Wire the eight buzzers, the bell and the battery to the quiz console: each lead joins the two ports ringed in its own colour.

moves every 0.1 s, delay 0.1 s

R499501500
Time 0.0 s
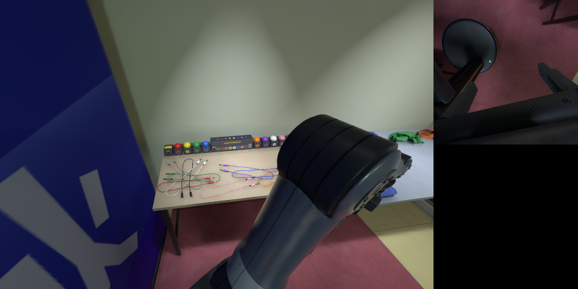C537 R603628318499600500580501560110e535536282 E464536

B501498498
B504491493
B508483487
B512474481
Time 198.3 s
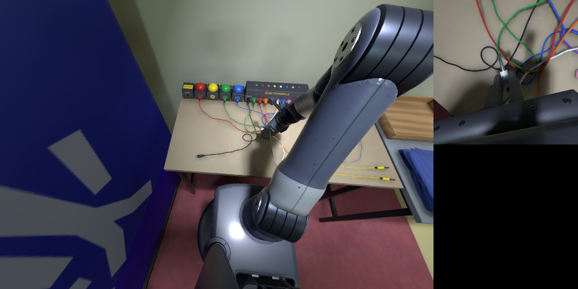C562 R559662351475594523569501573012e558535300 E505562

R540497517500545500500
R546498514500543500500
R549499509500537500500
R551500505500531500500
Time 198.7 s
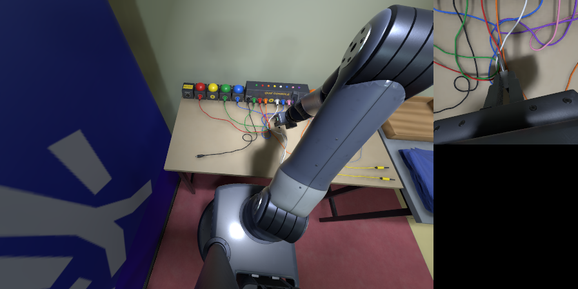C562 R577660359494594534599501516012e560534298 E505562

R551501502500526500500
R546502501500522500500
R534502500500516499500
R522501500500510499500
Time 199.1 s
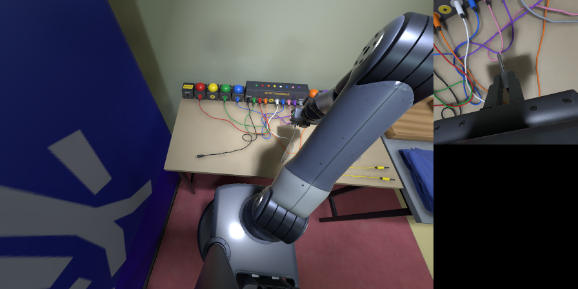C562 R599660360507594533597501477012e568537299 E505562

R510501500500505500500
R503501500500502500500
hold
hold
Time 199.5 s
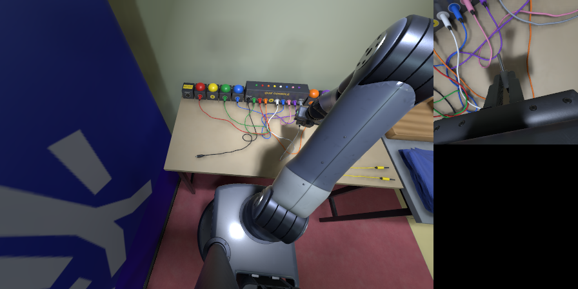C562 R601661360509594533596501472012e569538299 E505562

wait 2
B500497500
B500488500
B500475500
B500463500
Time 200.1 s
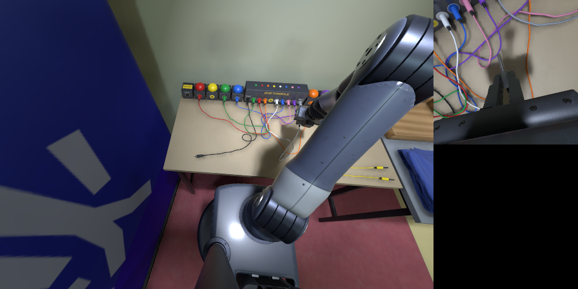C562 R602660360509594533596500472012e570538299 E505562

B499452500
B499444500
B499439500
B499438500
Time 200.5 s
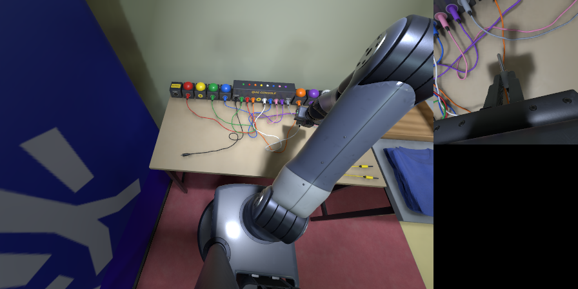C562 R601660360509594533596500472012e569538299 E505562

B499439500
B500441500
B500447500
B500456500
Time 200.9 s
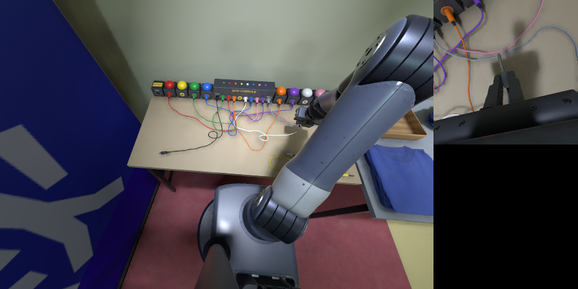C562 R601661360509594533596501472012e569538300 E505562

B499467500
B500479500
B500492500
hold
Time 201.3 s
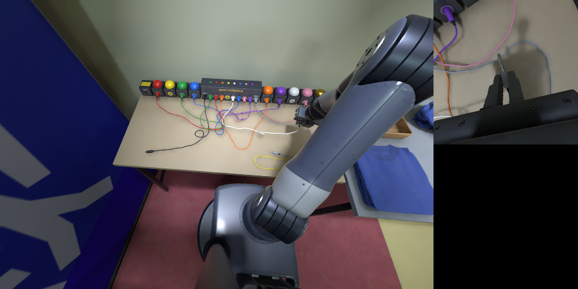C562 R601661360509594533596501472012e568538300 E505562

hold
hold
hold
hold
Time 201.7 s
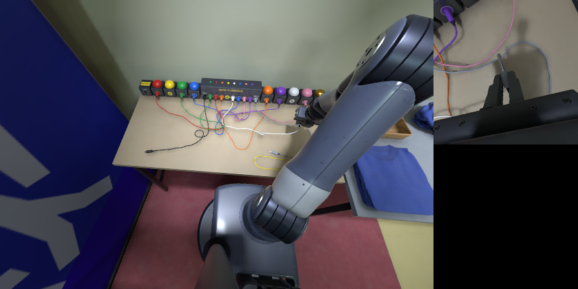C562 R601661360509594533596500472012e569538299 E505562

hold
R502501507500499500500
R504503516500497500500
R507508530500493500500
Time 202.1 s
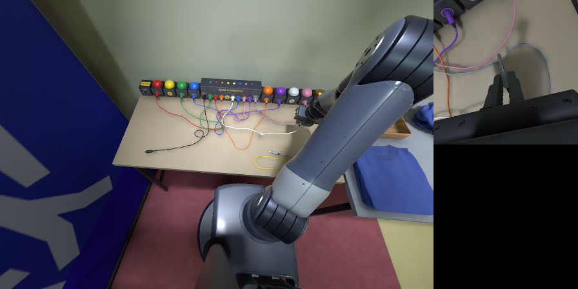C562 R602661363509594533596501473012e569538300 E505562

R510512542500490500500
R511517549500489500500
R510519549501490500500
R508522543501493500500
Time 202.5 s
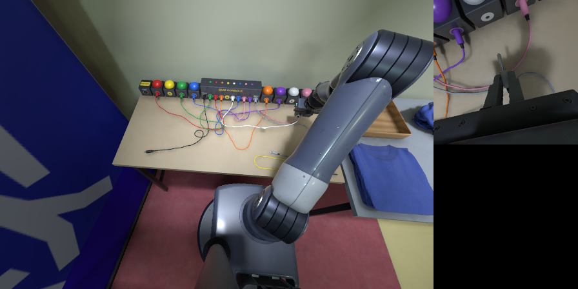C562 R606668383503594533599501489012e575551314 E505562

R505521533501496500500
R502516521
R501509511
R501504504
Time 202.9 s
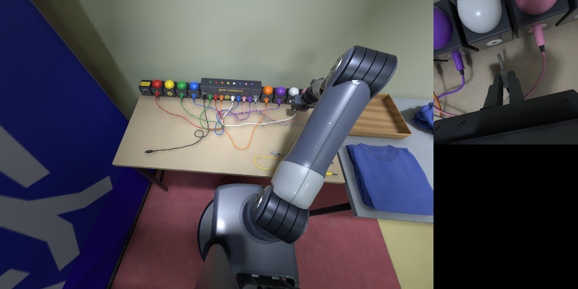C563 R608674394502594534600501493012e577560321 E505562

hold
R500501499
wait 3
R499500499
hold
R500500499500499499500
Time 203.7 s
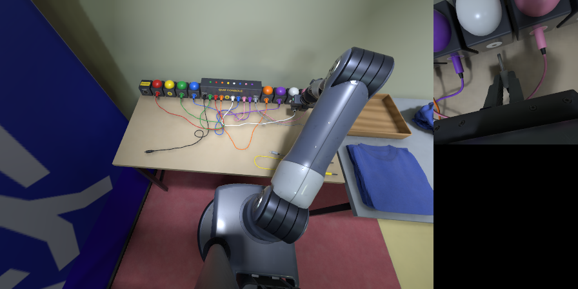C562 R608675394502594534600501493012e577561322 E505562

hold
R500500499500500500500
hold
R499501502
R498502506499500500500
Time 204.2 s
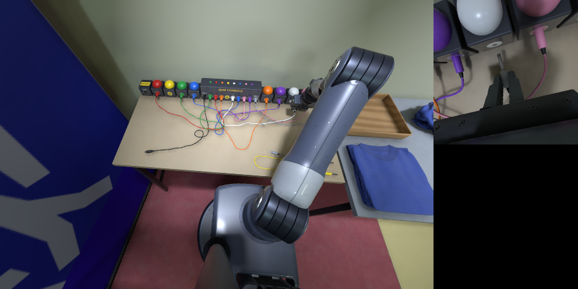C562 R608675394502594534600500493012e577561322 E505562

R498502509
R500501511
R501500511
R501501512
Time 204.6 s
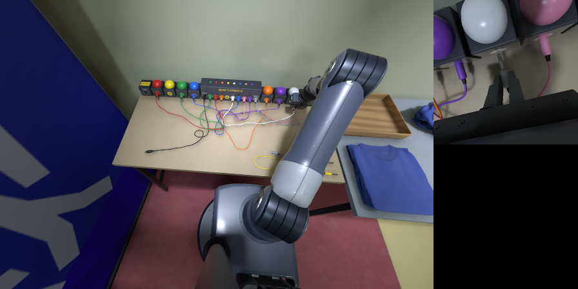C562 R608675398502594533600500493012e577563324 E505562

R501500513502500500500
R500499512
R500499513
R501499513502500500500
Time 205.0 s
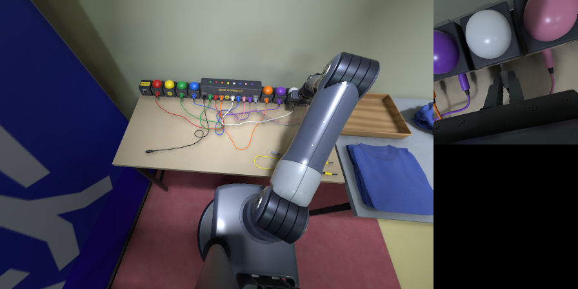C562 R608676403502594533600501493012e577567326 E505562

R501499515
R501499514
R500499511
R500499510503500499500
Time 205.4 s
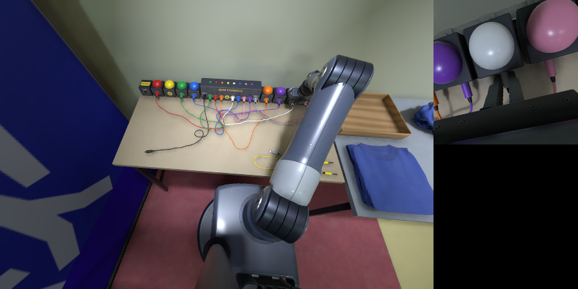C562 R608676406501595533600501493012e577569328 E505562

hold
hold
R500499504502500499500
R500499499500500499510
R499499498500500500509
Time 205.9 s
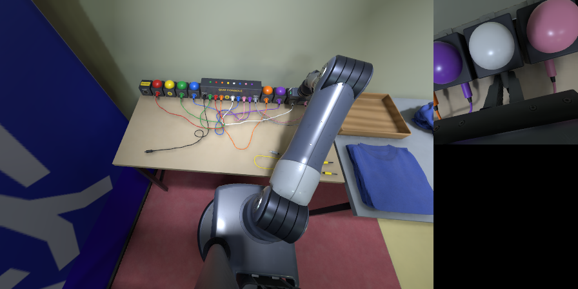C562 R608676406502595533600501493012e577569328 E505562

hold
hold
hold
hold
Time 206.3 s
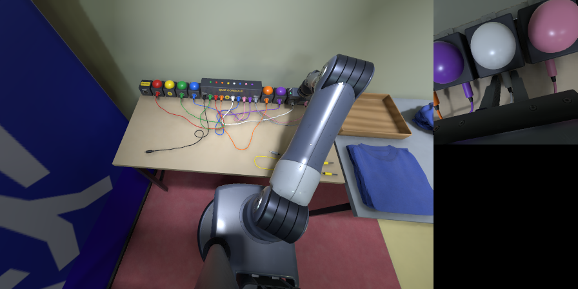C562 R608675406502595532600501493021e577568327 E505562

hold
R500494497
R499487493500499500500
R496478484500495500500
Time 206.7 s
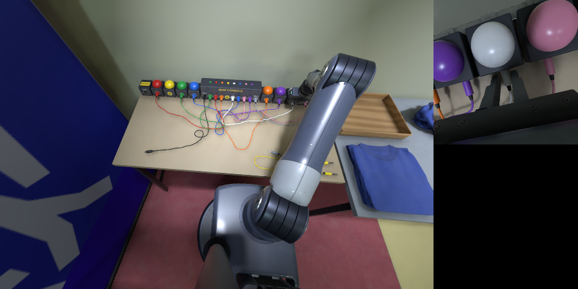C563 R608673405502595533600501493021e577568327 E505562

R493474475500491500503
R487479465500484500500
R482490457500478500500
R479494452500475500500
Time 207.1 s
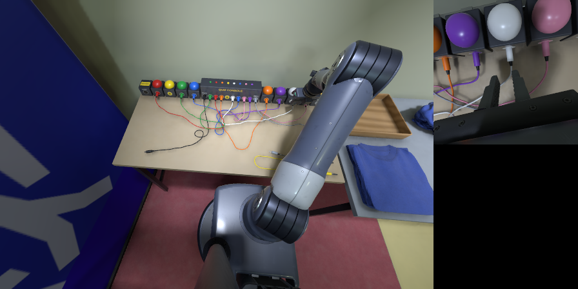C562 R604664393496595532599500512024e575556319 E505562

R478495450500474500500
R476498447500472500500
R476501446500472500500
R476504446500473501500
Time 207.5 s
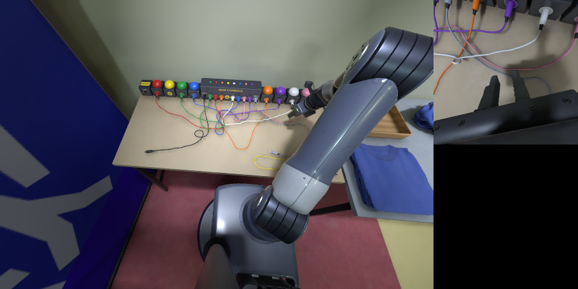C562 R594662371484594529587500549024e573545308 E505562

R475507445500473501500
R475511444500473500500
R476513446500474500500
R477514448499476500500
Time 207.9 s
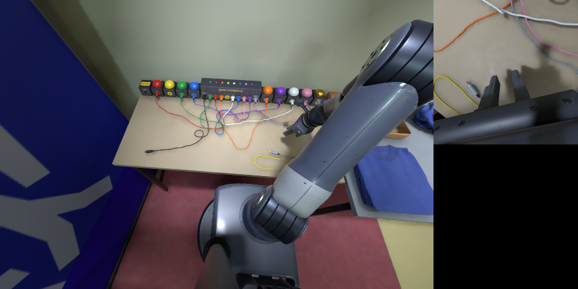C562 R583665347473594521561500579024e573540300 E505562

R480513454499479500500
R485510466500484500500
R490507477500489500500
R495504489
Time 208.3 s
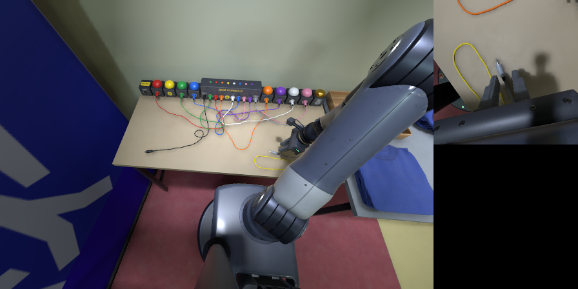C562 R575670329468594512536500593024e573538297 E505562

hold
hold
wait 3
R501502500
hold
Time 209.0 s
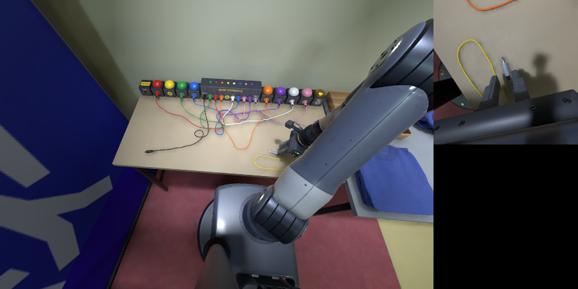C562 R575670328468594512535500594024e573538297 E505562

hold
hold
R495510501500498500500
R491519502500497500500
R492524502500497501500
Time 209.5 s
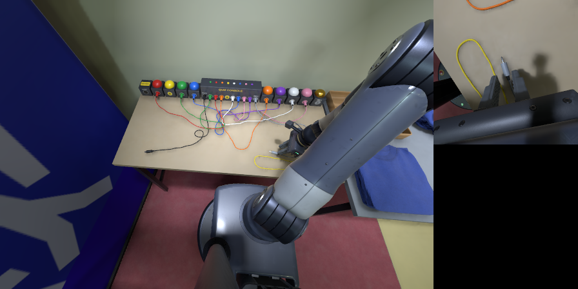C562 R574672329468594511534500594024e574539298 E505562

R496522501
R499516500
R500509500
hold
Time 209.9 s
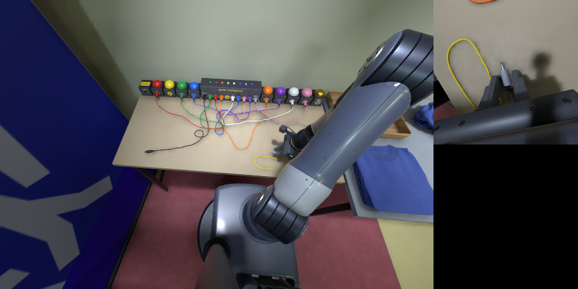C562 R572680329467594510531501595024e577545305 E505562

R500503500500500499476
hold
hold
R499503499
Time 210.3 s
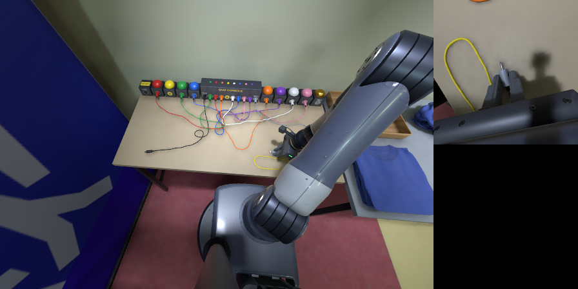C562 R572681330467594510531500595013e578545306 E505562

hold
hold
R500496500
R502487501500501500500
R508476506500505500500
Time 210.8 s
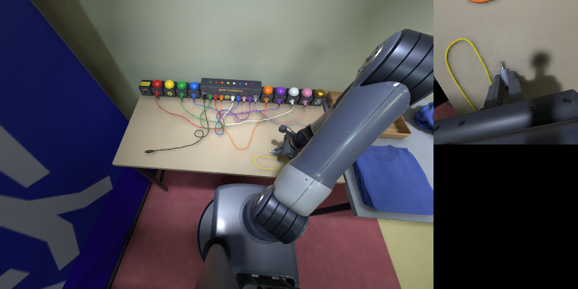C562 R572679330468594510531500595012e577545305 E505562

R515470511500509501500
R526477520500513501500
R536488528500517500500
R541496532500520500500
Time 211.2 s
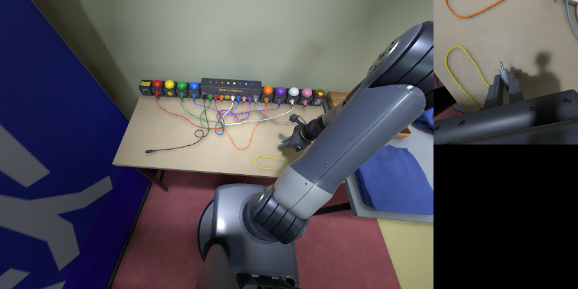C562 R583668338470594516549501587012e576540298 E505562

R542499533500522500500
R542500533500522500500
R542500533501521499500
R543500534501522499500
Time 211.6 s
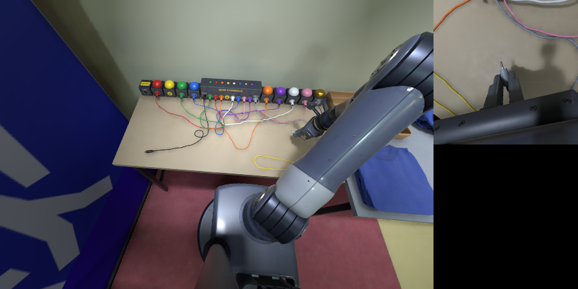C562 R599668351475594524572502570012e580544301 E505562

R544500534500522500500
R544500535500522500500
R543500535501523499500
R544500535501523499500
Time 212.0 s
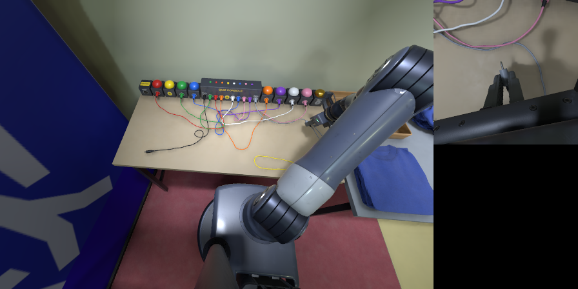C562 R618668367484594530590501543012e587551306 E505562

R544500535500523500500
R543502537500523500500
R539505537501521499500
R528512535501517499500
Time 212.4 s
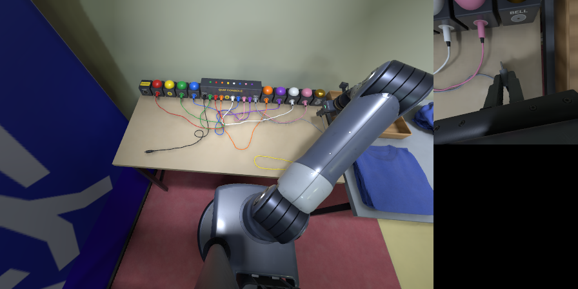C562 R637668383496594534600501509012e593562312 E505562

R515517531501512500500
R506516522500507500500
R502510512500503499500
R499504505
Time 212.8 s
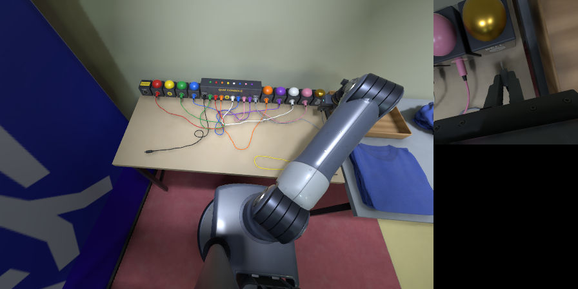C563 R644674394501594534600501494012e595576319 E505562

R499502501
hold
hold
hold
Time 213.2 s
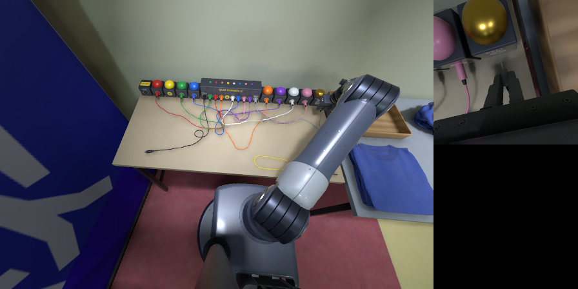C562 R644675395502594534600500494012e595577320 E505562

hold
R499499499
hold
hold
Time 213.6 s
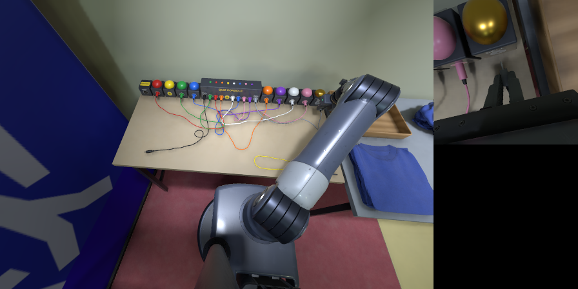C562 R644675395502594534600500494012e595577320 E505562

hold
R499502503500501500500
R499503507
R500502510
R501500511
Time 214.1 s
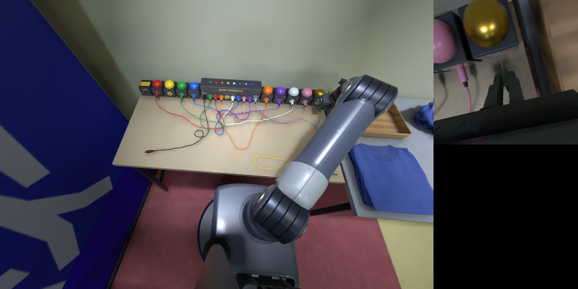C562 R644676397502594534600500493012e595578321 E505562

R500500512
R500499514501500500500
R500499514502500500500
R500499513503500500500
